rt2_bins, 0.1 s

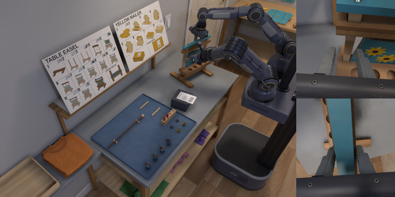R 581 43 271, 1 -1 -100, 97 -23 1, 36. L 569 178 229, 81 -19 -55, -23 -97 0, 35. Base. Camera -62 1449 1159, 45 -58 -69, -79 -61 0

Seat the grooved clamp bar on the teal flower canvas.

0 128 128 128 128 128 128 195 131 127 128 128 128 128 174 128 128 128
